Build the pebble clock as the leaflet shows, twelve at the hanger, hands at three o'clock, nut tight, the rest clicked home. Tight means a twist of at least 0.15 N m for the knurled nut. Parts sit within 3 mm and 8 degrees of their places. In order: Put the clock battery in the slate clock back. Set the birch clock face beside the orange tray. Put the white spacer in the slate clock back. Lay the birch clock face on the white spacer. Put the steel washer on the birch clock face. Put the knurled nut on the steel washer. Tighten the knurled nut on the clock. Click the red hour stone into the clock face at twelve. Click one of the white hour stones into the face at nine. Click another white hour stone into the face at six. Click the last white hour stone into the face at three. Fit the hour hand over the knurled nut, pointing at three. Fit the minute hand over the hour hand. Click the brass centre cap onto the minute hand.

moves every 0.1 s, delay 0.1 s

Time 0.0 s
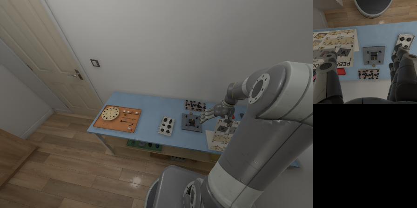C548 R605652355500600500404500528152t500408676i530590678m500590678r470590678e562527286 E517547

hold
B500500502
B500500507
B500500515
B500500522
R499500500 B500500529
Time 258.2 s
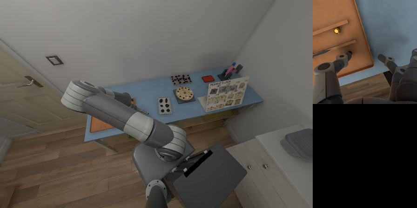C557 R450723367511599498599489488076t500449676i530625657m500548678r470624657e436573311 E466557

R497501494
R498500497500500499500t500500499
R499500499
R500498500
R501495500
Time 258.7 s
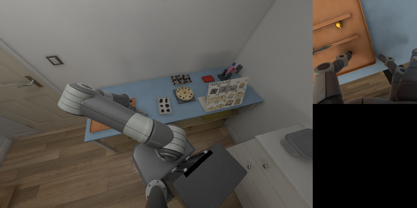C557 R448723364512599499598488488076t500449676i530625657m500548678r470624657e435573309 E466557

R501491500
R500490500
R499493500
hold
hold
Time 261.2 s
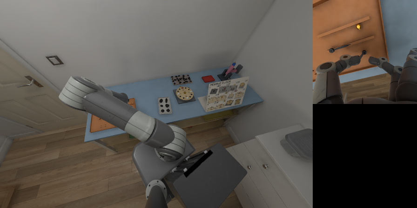C557 R438720366500600500599500488021t500476658i530622659m500520660r470624657e438569312 E466557

Rm500501500
R500501499
R500505499
R500510500i500503497
R499513501
R499513501e496511504
R500512500e497510504
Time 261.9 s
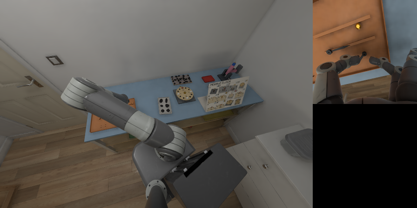C557 R437724366500600500599500488022t500476658i530622659m500521660r470624657e437571313 E466557

R500510499e498508504
R501508500i500504496e499506504
R500506500e499504503
R500503500e500501502
Re500500501
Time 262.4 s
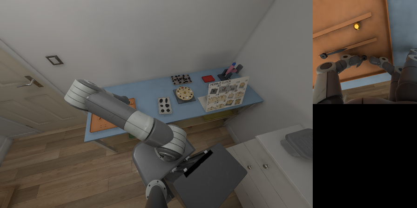C557 R438729366500600500599500488022t500476658i530622659m500521660r470624657e436575315 E466557

hold
hold
Rt500504500i500503498m500495500
Rt500505500
Rt500505500m500495500
Rt500504500m500494500
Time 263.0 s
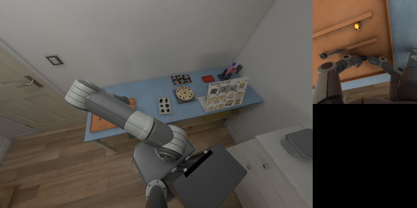C557 R438730366500600500599500488016t500479658i530624658m500518661r470624657e436576315 E466557

Rt500503500m500494500
Rt500504500m500494500
Rt500500499m500498499
Rt500501498i500496504m500496497r500496504
Ri500493506r500493506
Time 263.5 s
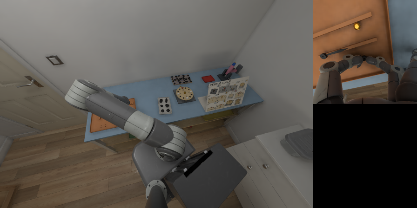C557 R437730366500600500599500488008t500482659i530625657m500513661r470624657e436575315 E466557

Rt500503499i500493506m500496498r500493506
Ri500493506r500492506
R500499500i500492506r500492506
R500498500i500495504r500492505
R500496501i500498501r500494504
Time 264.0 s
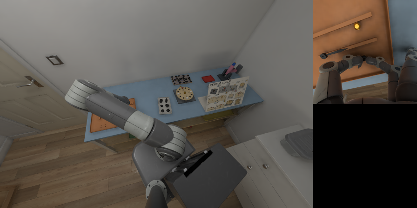C557 R437730366500600500599500488007t500482658i530617664m500512660r470615664e436575315 E466557

R500494500i500499501r500495503
R500492500
R500490500
R501489500i500501499r500498501
R501489500
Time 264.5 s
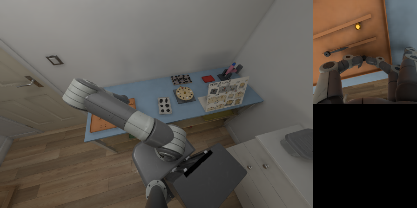C557 R437726366500600500599500488007t500482658i530612667m500512660r470607670e437573314 E466557

R500490500
R500493500
R500496500
hold
hold
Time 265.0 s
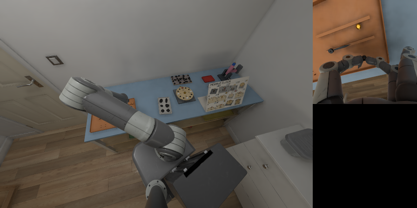C557 R438721366500600500599500488007t500482658i530610669m500512660r470605671e438569312 E466557

hold
R508494504500498500500t500504497m500493497r500499501
R518488509500495500500t500506497i500501499m500491496r500495503
R528484514500491500500i500500499r500493504
R536481518500488500500i500499500
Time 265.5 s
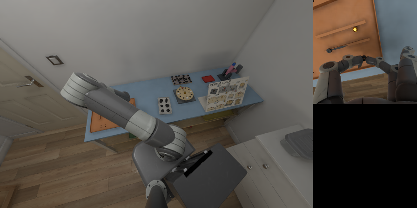C557 R443718368500600500600500493006t500482658i530608670m500512660r470603672e440567314 E466557

R540479520499485500500r500495502
R542479521499483500500r500496502
R541482521500482500500
R539484520500482500500
R537487518500483500500
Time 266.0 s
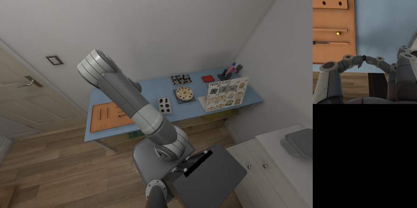C557 R463708379499600500598501521006t500482658i530602674m500512661r470596676e455555326 E466557

R536490518500483499500
R536493518500482499500
R534495518500482500500
R534497518499482500500
R534499517500483499500
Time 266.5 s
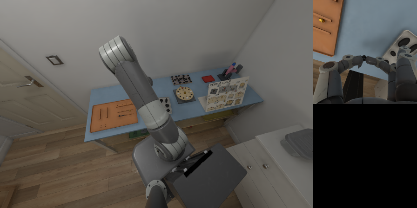C557 R485702390499600500582500557006t500482658i530602674m500512661r470596676e471550337 E466557

R532500516500483500500
R532499516500482500500e523502516
R533500516500482500500
R532500516500482500500
R532500516500483500500
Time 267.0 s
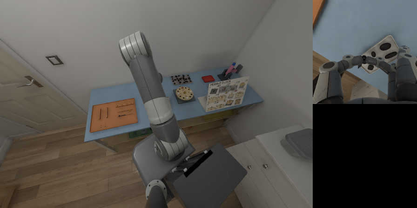C557 R503702399500600499557501582006t500482658i530602674m500512661r470596676e485550347 E466557

R531500516500483500500
R532500516500482500500
R532500517501482500500
R533500517501482500500
R533500516500482500500
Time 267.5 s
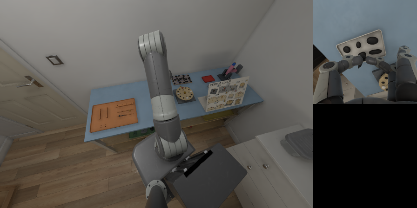C557 R521702409500600500525500597006t500482658i530602674m500512661r470596676e499552355 E466557

R533500516500483500500
R534500517500483500500
R535500518500482500500
R536501519501482499500
R537503518501482500500
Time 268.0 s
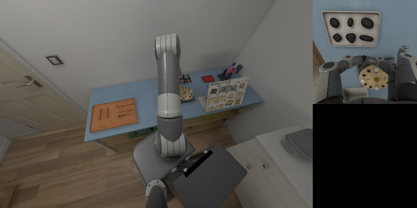C557 R540702419500600499490501600006t500482658i530602674m500512661r470596676e514556361 E466557

R539503519501482500500
R541504521500483500500
R543505522500483500500
R543506522501484500500
R542506521501486500500e526524508
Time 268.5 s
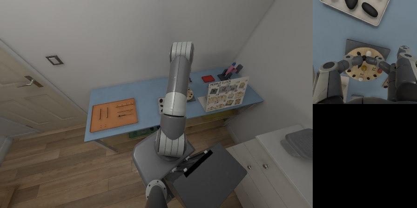C557 R563705430500600499457501590006t500482658i530602674m500512661r470596676e532566366 E466557

R536506518501489499500
R529506514501492499500
R520507510501495500500
R513508506501497500500
R506505503
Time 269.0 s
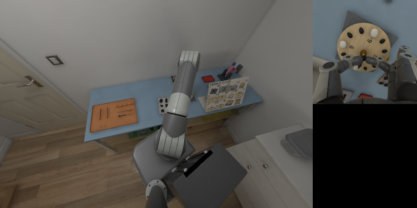C557 R579709438500600500442500581006t500483658i530602674m500512661r470596676e543578369 E466557

R501502501
hold
hold
R499501499
R499502498
